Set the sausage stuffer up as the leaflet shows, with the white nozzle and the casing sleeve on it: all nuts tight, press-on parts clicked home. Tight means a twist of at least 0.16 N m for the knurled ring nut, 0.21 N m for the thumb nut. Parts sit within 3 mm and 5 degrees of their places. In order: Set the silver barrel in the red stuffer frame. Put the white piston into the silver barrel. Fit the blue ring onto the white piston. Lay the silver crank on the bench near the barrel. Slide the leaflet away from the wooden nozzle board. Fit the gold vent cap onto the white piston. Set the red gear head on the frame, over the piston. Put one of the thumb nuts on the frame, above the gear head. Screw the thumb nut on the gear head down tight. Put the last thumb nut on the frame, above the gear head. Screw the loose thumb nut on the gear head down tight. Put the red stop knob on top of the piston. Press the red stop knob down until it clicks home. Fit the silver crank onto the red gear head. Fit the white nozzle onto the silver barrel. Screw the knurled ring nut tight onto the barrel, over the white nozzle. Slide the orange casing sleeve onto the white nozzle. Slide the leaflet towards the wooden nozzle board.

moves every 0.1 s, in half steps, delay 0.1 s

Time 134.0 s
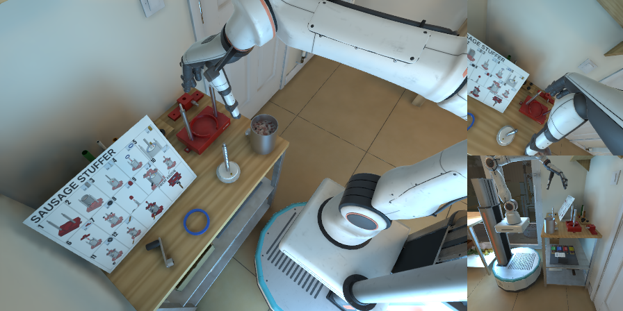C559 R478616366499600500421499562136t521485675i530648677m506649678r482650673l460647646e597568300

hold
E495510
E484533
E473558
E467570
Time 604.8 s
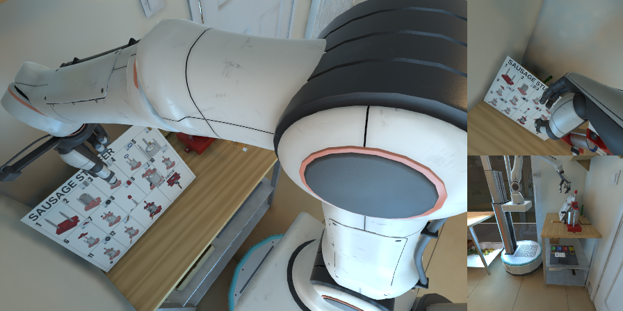C559 R413631320518598488420522555040t521536676i533597677m509597678r486557594l470555585e521528276

hold
hold
hold
hold
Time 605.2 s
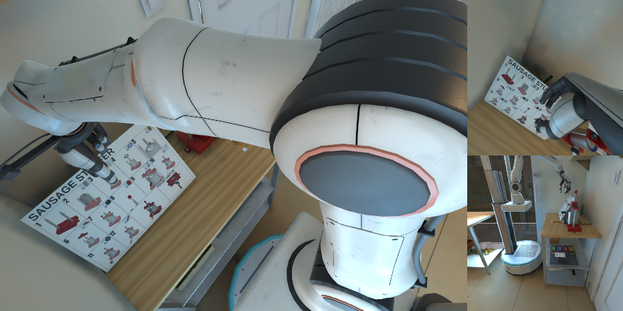C559 R412631321519597487420523555040t521536676i533597677m509597678r486557594l470555585e520528277

R503498499
hold
hold
hold
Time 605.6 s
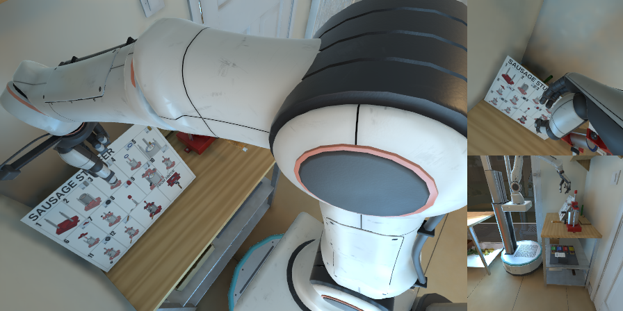C559 R412631321519597487420523555040t521536676i533597677m509597678r486557594l470555585e520528277

hold
hold
hold
hold
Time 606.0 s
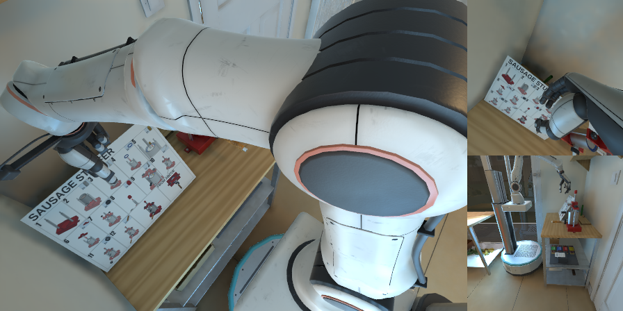C559 R412631321519597487420523555040t521536676i533597677m509597678r486557594l470555585e520528277

done
